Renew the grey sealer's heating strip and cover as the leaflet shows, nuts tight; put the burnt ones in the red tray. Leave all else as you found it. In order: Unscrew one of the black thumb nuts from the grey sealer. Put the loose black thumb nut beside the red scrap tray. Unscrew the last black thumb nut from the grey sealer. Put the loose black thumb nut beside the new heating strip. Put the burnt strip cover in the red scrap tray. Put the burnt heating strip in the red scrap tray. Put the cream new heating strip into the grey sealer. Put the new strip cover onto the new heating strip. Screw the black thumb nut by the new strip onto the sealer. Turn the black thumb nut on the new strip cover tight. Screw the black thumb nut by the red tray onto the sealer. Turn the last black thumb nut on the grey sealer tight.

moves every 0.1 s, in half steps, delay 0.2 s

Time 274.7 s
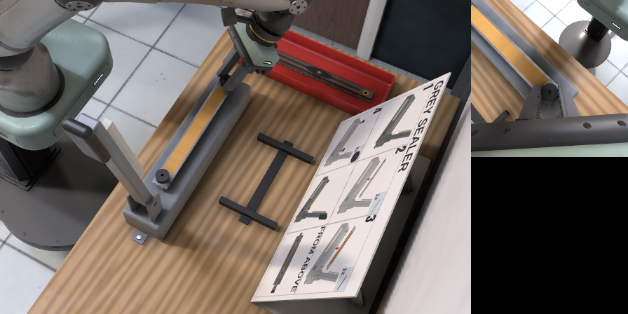C561 R495755434449584480464500593025e440680429

hold
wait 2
R503480501
R507458503500498500500
R515438505500484500500
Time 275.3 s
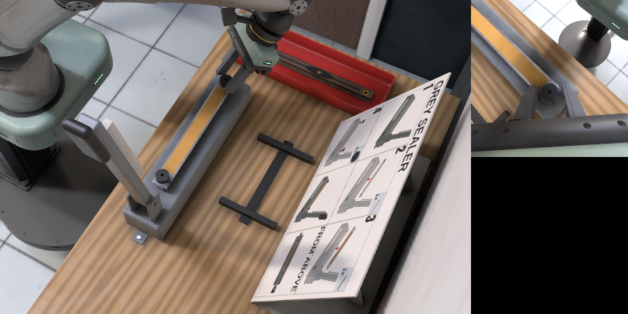C561 R495755434449583480464500593036e440680429

R527426504500468500500
R529430508500462500500e504498514
R525448505498466501500
R516474502498478501500
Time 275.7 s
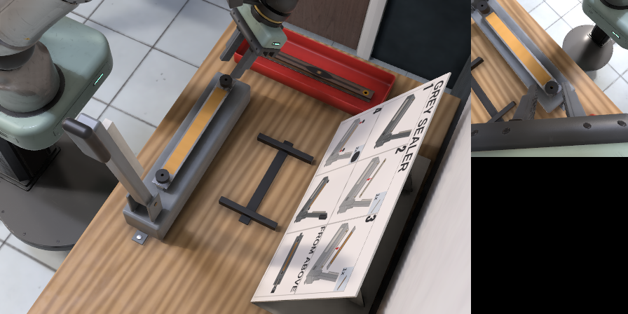C561 R500740435453584472450500586036e440678432

hold
hold
R500500500
hold
